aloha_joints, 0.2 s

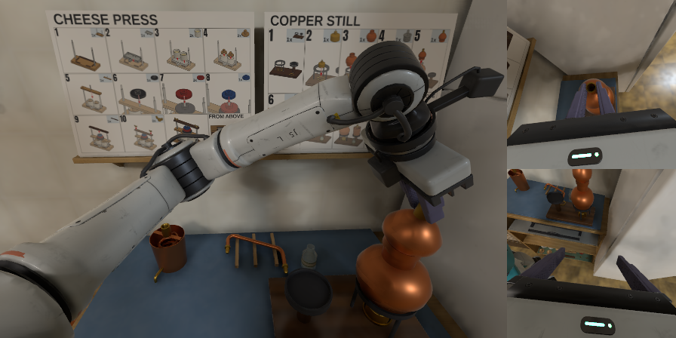R joints -9 59 61 137 -70 103 -5, 316 -322 1131, 51 46 -73, 67 -74 0, 128. L joints 89 24 -61 100 -113 90 25, 561 16 1164, 55 -32 -77, -65 -74 -16, 23. Torso joints 388. Base. Head 37 26. Camera 143 55 1388, 71 54 -44, 60 -80 0
[1.557, 0.413, -1.058, 1.740, -1.974, 1.563, 0.440, 0.18, -0.156, 1.031, 1.066, 2.384, -1.230, 1.794, -0.084, 1.00, 0.388, 0.000, 0.000, 0.000, 0.649, 0.460]

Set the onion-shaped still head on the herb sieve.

[1.549, 0.416, -1.044, 1.711, -1.950, 1.556, 0.426, 0.00, -0.156, 1.031, 1.066, 2.384, -1.230, 1.794, -0.084, 1.00, 0.388, 0.000, 0.000, 0.000, 0.648, 0.460]
